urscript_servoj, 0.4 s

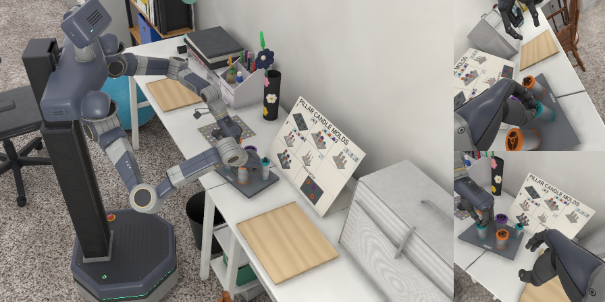R joints 55 65 -58 78 81 -81 -14, 553 -268 202, -13 22 -97, 87 50 0, 48, tips 15 15 124, 24 78 125, 7 79 125, -10 40 66, -22 40 59. L joints 20 68 -82 83 62 -56 10, 526 -52 124, 0 -3 -100, -61 79 -3, 4, tips 15 -37 124, 24 -56 125, 6 -55 125, -10 -43 56, -21 -40 52. Torso joints 522. Base. Camera 376 -1467 1323, 8 76 -65, 99 -11 -1
servoj([0.9622, 1.1319, -1.0073, 1.3609, 1.4068, -1.4191, -0.2364]) # right
rq_move(128) # right
set_thumb([0.015, 0.015, 0.124]) # right
set_index([0.024, 0.078, 0.125]) # right
set_middle([0.007, 0.079, 0.125]) # right
set_ring([-0.010, 0.040, 0.066]) # right
set_little([-0.022, 0.040, 0.059]) # right
servoj([0.3483, 1.1909, -1.4386, 1.4468, 1.0798, -0.9767, 0.1758]) # left
rq_move(245) # left
set_thumb([0.015, -0.037, 0.124]) # left
set_index([0.024, -0.056, 0.125]) # left
set_middle([0.006, -0.055, 0.125]) # left
set_ring([-0.010, -0.043, 0.056]) # left
set_little([-0.021, -0.040, 0.052]) # left
set_torso([0.522])
set_base([0.000, 0.000, 0.0000])

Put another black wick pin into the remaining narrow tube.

servoj([0.9625, 1.1303, -1.0080, 1.3608, 1.4061, -1.4180, -0.2375]) # right
rq_move(129) # right
set_thumb([0.015, 0.016, 0.124]) # right
set_index([0.024, 0.077, 0.125]) # right
set_ring([-0.010, 0.040, 0.065]) # right
set_little([-0.021, 0.040, 0.059]) # right
servoj([0.3501, 1.2033, -1.4549, 1.4475, 1.0868, -0.9654, 0.1889]) # left
set_thumb([0.015, -0.035, 0.124]) # left
set_index([0.024, -0.057, 0.125]) # left
set_ring([-0.010, -0.044, 0.056]) # left
set_little([-0.020, -0.040, 0.052]) # left
set_base([0.000, 0.000, 0.0002])
